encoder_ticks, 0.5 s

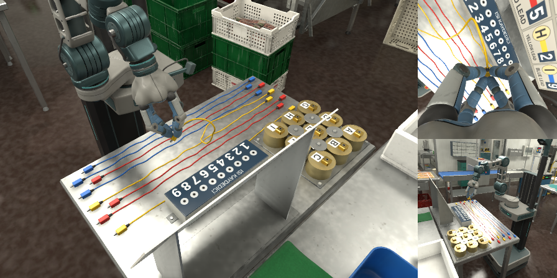R joints 66 -69 -5 117 -3 48 79, 508 -120 171, 35 6 -93, 27 -96 4, 7, tips 0 -17 158, 19 0 159, 0 9 155, -9 0 155. Torso joints 560. Base. Camera 1009 -427 717, -53 46 -71, 66 75 -1
2803,1264,1986,3377,2009,2593,2951,7,0,-17,158,19,0,159,0,9,155,-9,0,155,560,0,0,2048

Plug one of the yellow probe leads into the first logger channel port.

2827,1253,2124,3391,1727,2280,3285,0,0,0,149,-8,0,144,0,-8,145,7,0,145,560,0,0,2048
